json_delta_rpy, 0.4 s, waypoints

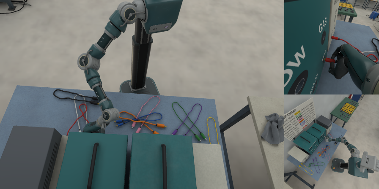R 539 -520 44, 44 -21 -87, -44 -90 0, 2, tips 13 34 106, 18 57 108, 6 45 63, -10 44 55, -22 42 51. Base. Camera 869 -408 1108, -44 22 -87, 31 95 8

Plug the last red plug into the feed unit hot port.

{"arm": {"position": {"x": 7.7, "y": -1.6, "z": 3.0}, "rotation": {"roll": 0.2, "pitch": -0.1, "yaw": 0.2}, "grip": 0.00, "thumb": {"thumb_x": 6.6, "thumb_y": 19.4, "thumb_z": -10.4}, "index": {"index_x": 4.8, "index_y": -19.5, "index_z": -13.7}, "middle": {"middle_x": 0.0, "middle_y": 0.0, "middle_z": 0.5}, "ring": {"ring_x": -0.1, "ring_y": 0.1, "ring_z": -0.3}, "little": {"little_x": 0.4, "little_y": 0.0, "little_z": 0.3}}, "base": {"forward": 0.0, "left": 0.1, "turn_left": 0.0}}
